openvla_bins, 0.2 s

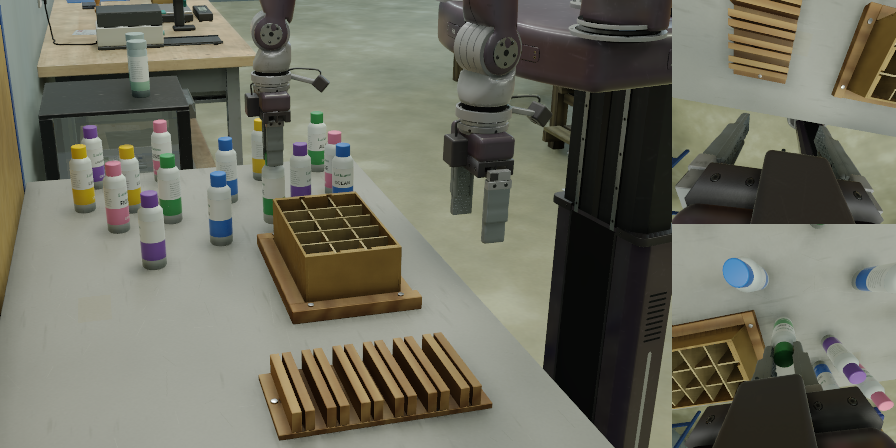R -113 -122 1600, 0 93 37, -25 -36 90, 27. L 184 -7 1169, 0 93 37, -26 -36 90, 94. Base. Camera 625, 0 -93 -37

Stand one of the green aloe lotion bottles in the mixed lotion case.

132 101 110 128 128 128 45 128 128 128 128 128 128 254 128 128 128
